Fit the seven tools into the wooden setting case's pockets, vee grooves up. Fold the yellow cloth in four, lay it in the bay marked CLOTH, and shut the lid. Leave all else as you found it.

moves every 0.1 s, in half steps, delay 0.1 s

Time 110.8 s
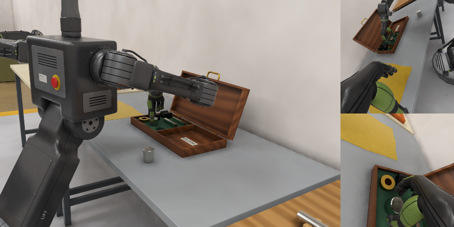C517 R482614606501600501494500600052t515513624i523580625m506581626r490540566l479539560e530564521 L362583637501600500402501521096t515512623i521394624m504394625r487393622l472396602e306536579

R502448465500484500500
R504466446500476500500e529470461
R507488432500468500500
R508498426499464502500
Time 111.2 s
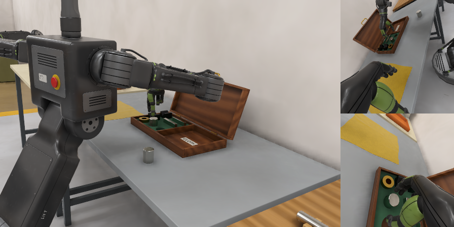C517 R483606596501600501477499597056t515511624i523582625m506583626r490540566l479539560e536557512 L362583637501600500402501521096t515512623i521394624m504394625r487393622l472396602e306536579

R506500425499464502500
R506498425499464502500
R506500425500464500500
R506500425500464500500
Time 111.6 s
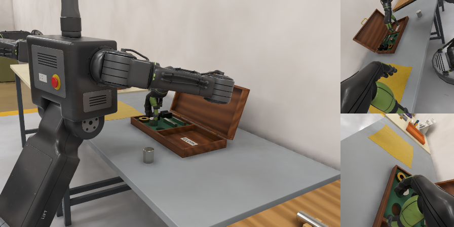C517 R483606582500600501455499589056t515511624i523582625m506583626r490540566l479539560e540556501 L362583637501600500402501521096t515512623i521394624m504394625r487393622l472396602e306536579

R506500425497464501500
R506498425497464501500
R505498427500462500500
R505500427500462500500
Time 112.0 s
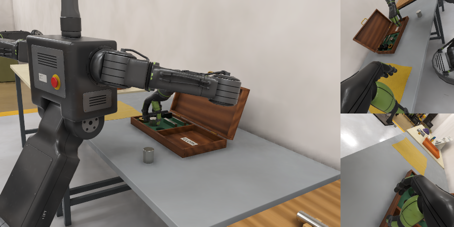C517 R484606566500600501433500574056t515511624i523582625m506583626r490540566l479539560e542554488 L362583637501600500402501521096t515512623i521394624m504394625r487393622l472396602e306536579

R508500426499464502500
R508500426497464501500
R508500426498464499500
R508500426500464500500
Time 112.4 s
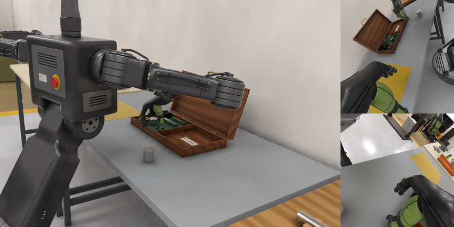C517 R485606550500600500415500553056t515511624i523582625m506583626r490540566l479539560e542553475 L362583637501600500402501521096t515512623i521394624m504394625r487393622l472396602e306536579

R505500427499464502500
R505500431497466501500
R506500438498468499500
R507500454500478500500
